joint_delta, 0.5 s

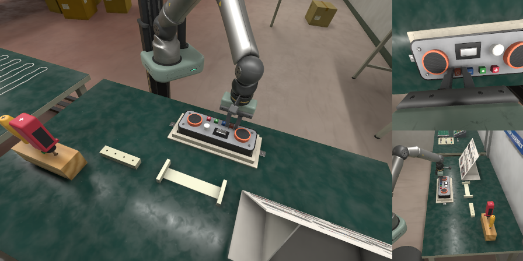R joints -12 42 -20 85 16 56 39, 631 -16 67, 0 0 -100, -79 -61 0, 23. Torso joints 439. Base. Camera 933 -393 550, -53 38 -76, 52 85 6

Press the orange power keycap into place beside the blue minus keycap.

R498483496490493527505500 B500500500
